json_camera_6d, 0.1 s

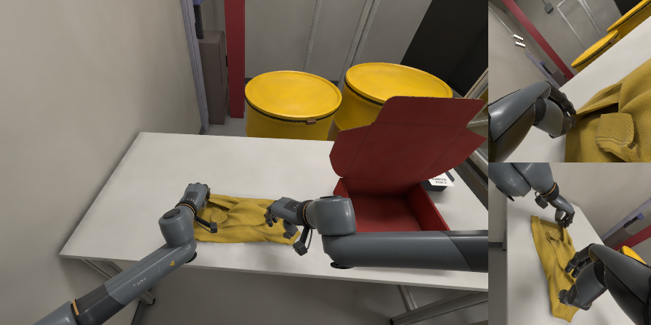R 101 188 622, 0 69 72, -64 -55 54, 35, tips 16 21 123, 26 73 125, 6 73 124, -15 73 121. L -138 132 756, 4 36 93, -8 93 -36, 0, tips 18 -43 121, 25 -58 124, 6 -57 123, -13 -54 121. Base. Head 7 46. Camera 670, 0 -70 -72
{"right": {"position": [0.101, 0.188, 0.622], "rotation": [-0.771, 0.458, -0.442, -0.636, -0.554, 0.536], "gripper": 0.035, "thumb": [0.016, 0.021, 0.123], "index": [0.026, 0.073, 0.125], "middle": [0.006, 0.073, 0.124], "ring": [-0.015, 0.073, 0.121]}, "left": {"position": [-0.138, 0.132, 0.756], "rotation": [0.997, 0.057, -0.060, -0.075, 0.930, -0.361], "gripper": 0.000, "thumb": [0.018, -0.043, 0.121], "index": [0.025, -0.058, 0.124], "middle": [0.006, -0.057, 0.123], "ring": [-0.013, -0.054, 0.121]}, "base": [0.000, 0.000, 0.000], "head": [0.119, 0.800]}

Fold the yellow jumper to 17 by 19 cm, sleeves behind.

{"right": {"position": [0.102, 0.188, 0.622], "rotation": [-0.771, 0.458, -0.441, -0.636, -0.555, 0.536], "gripper": 0.035, "thumb": [0.017, 0.021, 0.123], "index": [0.026, 0.073, 0.125], "middle": [0.006, 0.073, 0.124], "ring": [-0.015, 0.073, 0.121]}, "left": {"position": [-0.139, 0.137, 0.750], "rotation": [0.997, 0.059, -0.058, -0.075, 0.942, -0.328], "gripper": 0.000, "thumb": [0.019, -0.051, 0.118], "index": [0.024, -0.052, 0.122], "middle": [0.006, -0.055, 0.123], "ring": [-0.013, -0.055, 0.121]}, "base": [0.000, 0.000, 0.000], "head": [0.119, 0.800]}
